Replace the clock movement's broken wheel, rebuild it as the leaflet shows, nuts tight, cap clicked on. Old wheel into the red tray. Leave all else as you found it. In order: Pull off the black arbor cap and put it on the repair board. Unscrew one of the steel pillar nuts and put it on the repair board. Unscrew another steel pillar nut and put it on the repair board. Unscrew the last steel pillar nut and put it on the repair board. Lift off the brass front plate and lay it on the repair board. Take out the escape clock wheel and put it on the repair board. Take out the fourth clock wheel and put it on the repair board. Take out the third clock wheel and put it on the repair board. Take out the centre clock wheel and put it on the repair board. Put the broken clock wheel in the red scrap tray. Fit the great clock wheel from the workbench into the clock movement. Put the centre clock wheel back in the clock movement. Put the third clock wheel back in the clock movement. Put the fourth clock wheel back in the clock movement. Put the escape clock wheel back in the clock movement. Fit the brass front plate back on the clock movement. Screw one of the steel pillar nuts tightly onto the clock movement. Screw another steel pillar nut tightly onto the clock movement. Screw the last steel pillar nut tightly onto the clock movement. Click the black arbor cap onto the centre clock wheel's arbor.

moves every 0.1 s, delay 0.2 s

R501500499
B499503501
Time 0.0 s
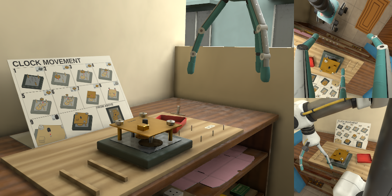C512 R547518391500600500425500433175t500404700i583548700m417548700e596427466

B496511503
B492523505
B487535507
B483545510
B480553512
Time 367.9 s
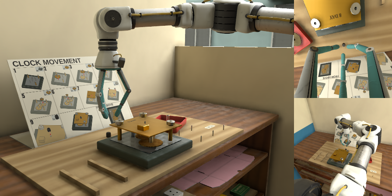C512 R469563465500600500403500476030t500479699i519511700m482511700e561485466

R500515498
R500507499
hold
hold
hold
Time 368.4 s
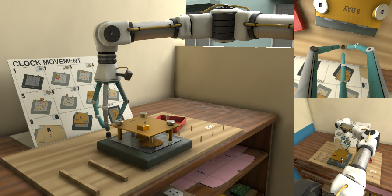C512 R468570465500600500412500453030t500479699i519511700m482511700e560489466

R500503499
R500507499e498502498
R499511499
R500513499
R500511498
R500509498
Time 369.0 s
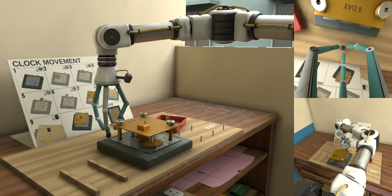C512 R468573465500600500412500453030t500479699i519511700m482511700e560490466

R500505499
hold
hold
hold
hold
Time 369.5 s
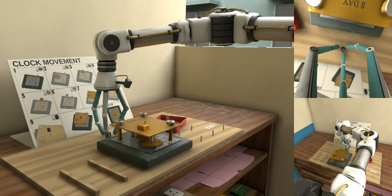C512 R468576465500600500412500453030t500479699i519511700m482511700e560491466

Rt500504500i496497500m504497500
hold
Rt500504500i496497500m504497500
Rt500504500i495498500m504497500
Rt500504500i495498500m504497500
Rt500504500i495498500m504497500
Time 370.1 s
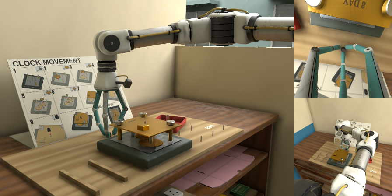C512 R468576465500600500412500453019t500484699i514508700m486508700e560491466

Rt500504500i495497500m505498500
Rt500501500i497498499m503499499
Rt500505498i492495497m508496497
Rt500506497i491495495m509495495
Ri491495496m509495496
hold
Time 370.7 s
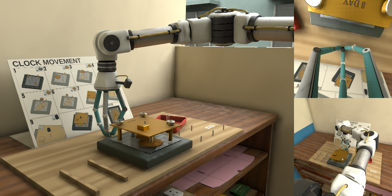C512 R468576465500600500412500453012t500487699i510506700m489506700e560491466

hold
hold
R500497498t500509497i487493495m512493495
R500495498m513493495
R500489498500499500500i486493494
R501483498500497500500t500509497m513493495
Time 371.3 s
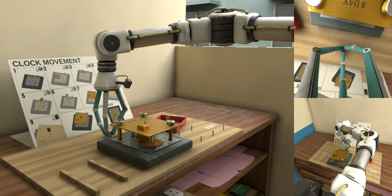C512 R468576465500600500412500453011t500488698i510506699m490505699e560491466

R501472499500490500500i486492494
R501462498501483500500i487492495
R502457497500479500500e501480498
R505457494500478500500
R509461492500479500500
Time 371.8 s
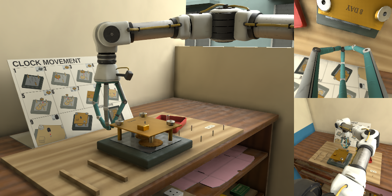C512 R468567465500600500418500443011t500488698i510506699m490505699e561486466

R512466488500480500500
R517472484500481500500
R520478480500481500500
R525483477500480500500e519489512
R529489473500478499500
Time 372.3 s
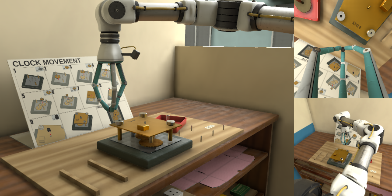C512 R472552461500600500438500422011t500488698i510506699m490505699e566479469

R536493467500474499500
R541496461500470499500
R544499458500469499500e525498515
R543501460500470499500e523498513
R536505466499474499500
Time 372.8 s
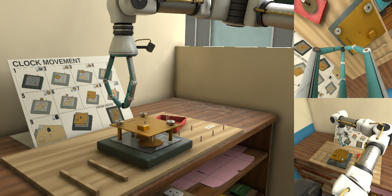C512 R486549449500600501469501405011t500488698i510506699m490505699e576476475

R527508474499479499500
R516511484499486499500i487491494m514494495
R508512491
R503509496
hold
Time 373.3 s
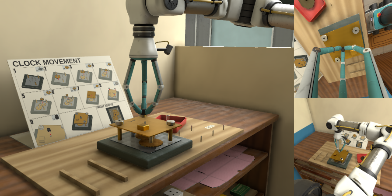C512 R498551438500600500500500400010t500488698i510506699m490505699e581477478

hold
hold
hold
R500501498t500513496i481490492m517492493
R499502498t500514495i480489491m518491492
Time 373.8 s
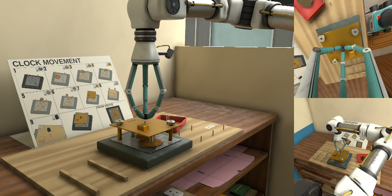C512 R499553438500600500501500400010t500488698i510505699m490505699e581478478

R499504498m519491492
R499505498i480488491
R499506499
R500506499
R500506499
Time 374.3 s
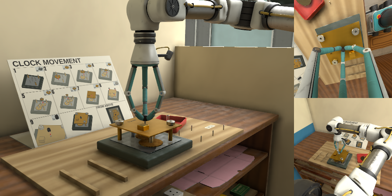C512 R498555437501600500501500400010t500489698i510506699m490505699e580479478

R500505499
R500505498
R500505498
R500506498
R500506498
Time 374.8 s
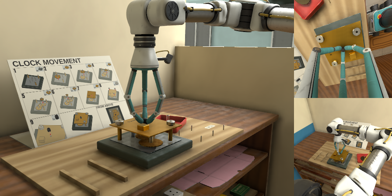C512 R498558438501600500501500400010t500489698i510506699m491505699e580481478

R500507499
R500506499500500500500
hold
hold
R500502498
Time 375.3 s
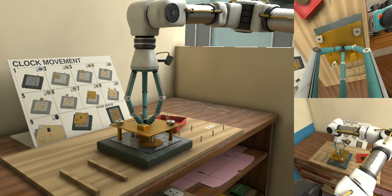C512 R498558438500600500501500400009t500489698i510506699m491505698e580481479

R500500498
R500497498
R500495498
hold
hold
hold
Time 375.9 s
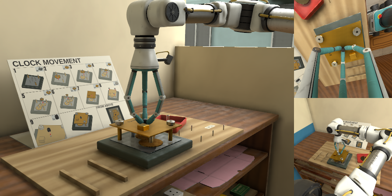C512 R498558438500600500501500400010t500489698i510506699m491505699e580481479

R500499498
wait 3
R500497498500499500500t500508498i488493495m512495496
R500496498500498500500t500501499i498499499m502499499
R500496498500496500500t500499500i501500500m499500500
R500497499500496500500t500499500i501501500m499501500
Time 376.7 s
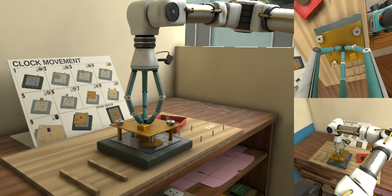C512 R498557438500600500502500400011t500488699i511506699m490505699e580481479

R500498499500496500500t500499500i501501500m499501500
R500499499500497500500t500498500i502501500m498502500
R500499499t500492500i508504500m492505500
R501497499t500486501i512507500m488507500
R501493499t500482501i515509500m484509500
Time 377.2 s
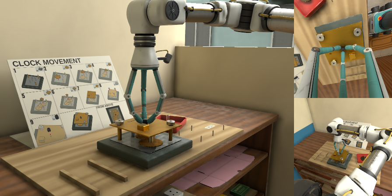C512 R498557437500600500507500400020t500483699i515508700m487508699e580481479

R501487498t500486501i512507500m487508501
R500477498t500492500m491505500
R500468498501501500500
R500461496501502500500
R502458494e502477495
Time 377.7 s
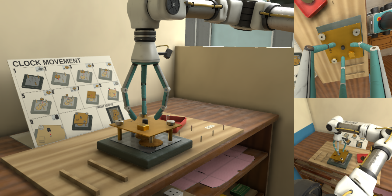C512 R498551437500600500507500400059t500464700i531518700m469518699e580478478

R503459490500502500500
R504460487500502500500
R506463482500502500500
R507466479500502500500
R508471477500502500500
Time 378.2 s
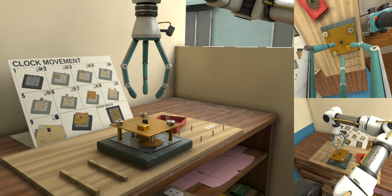C512 R499534434500600500504500400059t500464699i531518700m468518699e581469476

R507476477500502500500
R506483481
R504488486500501499500
R503493491
hold
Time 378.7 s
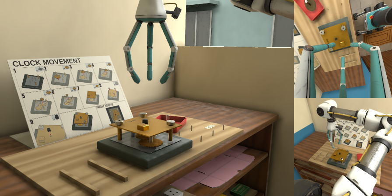C512 R502525426500600501502501400059t500464699i531518700m468518699e580464473

hold
hold
hold
hold
hold
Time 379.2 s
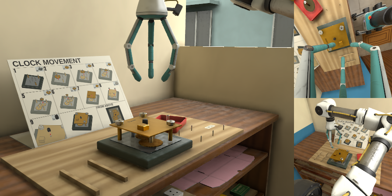C512 R503524425500600500501500400059t500464699i531518700m468518699e580463473

hold
hold
hold
hold
hold
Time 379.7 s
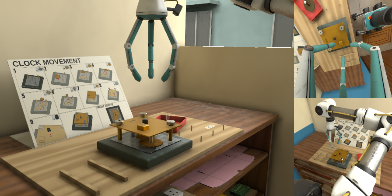C512 R503525425500600500501500400059t500464699i531518700m468518699e580463473

done
